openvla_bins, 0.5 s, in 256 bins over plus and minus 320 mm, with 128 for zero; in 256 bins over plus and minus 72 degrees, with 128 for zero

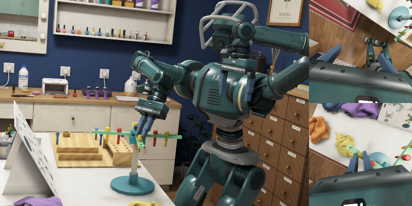R -46 106 1440, -38 89 -25, -79 -18 58, 15. L 265 -29 1369, -10 98 17, -54 -20 82, 110. Base. Camera 603, 10 -98 -17

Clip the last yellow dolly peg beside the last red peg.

128 130 128 128 128 128 0 128 128 128 128 128 128 255 128 128 128
